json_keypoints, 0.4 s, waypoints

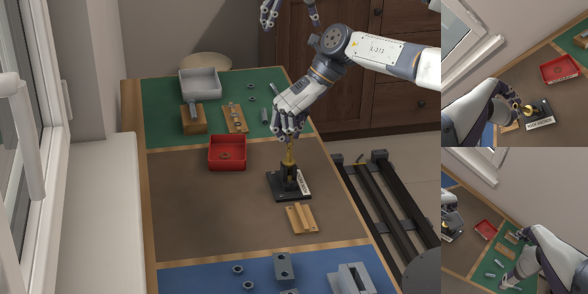R 559 -132 293, 0 0 -100, 100 0 0, 96, tips 15 -12 123, 21 106 124, 4 106 125, -13 107 122, -28 104 102. L 614 104 139, -1 1 -100, -99 -16 1, 7, tips 16 -36 124, 24 -57 125, 6 -58 125, -10 -40 61, -21 -40 56. Camera 910 1275 867, -10 -84 -53, -99 14 -3
{"right": {"points": [559.5, -132.0, 412.7, 501.5, -131.8, 292.7, 617.5, -131.8, 292.7], "thumb": [14.9, -12.0, 123.1], "index": [21.1, 105.6, 124.2], "middle": [3.9, 106.3, 125.3], "ring": [-12.6, 106.7, 121.6], "little": [-28.1, 104.4, 102.2]}, "left": {"points": [614.6, 102.9, 259.2, 600.7, 101.4, 139.3, 626.9, 105.7, 139.1], "thumb": [16.1, -35.9, 123.8], "index": [23.9, -56.9, 125.1], "middle": [6.2, -58.2, 124.7], "ring": [-9.8, -40.4, 61.1], "little": [-21.2, -40.1, 55.5]}}

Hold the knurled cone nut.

{"right": {"points": [559.4, -131.8, 412.6, 501.4, -131.7, 292.6, 617.4, -131.8, 292.6]}, "left": {"points": [614.4, 103.6, 258.8, 606.2, 109.5, 138.8, 622.4, 97.7, 138.8], "thumb": [15.6, -48.3, 119.8], "index": [22.6, -50.7, 122.8], "middle": [6.0, -53.0, 122.5], "ring": [-9.8, -40.9, 58.5], "little": [-21.3, -41.2, 52.5]}}
